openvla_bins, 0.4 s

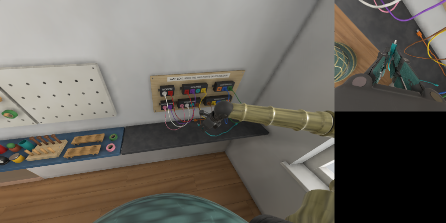R 237 106 733, -15 50 85, 75 -51 43, 12. Base. Camera 1434, 0 -76 -65

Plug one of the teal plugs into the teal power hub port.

119 104 129 134 162 174 0 128 128 128
